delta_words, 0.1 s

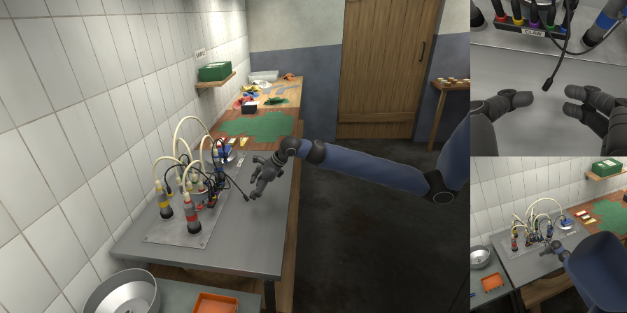R 2 633 890, -56 80 22, 23 -10 97, 44, tips 0 -34 159, 15 33 160, -15 33 160. Base. Camera 701, -5 47 88, 99 12 0

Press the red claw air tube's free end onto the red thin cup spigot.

R down 8 away 5 ccw 1 tipright 5 close 1t500500500i500500500m500500500 B500500500
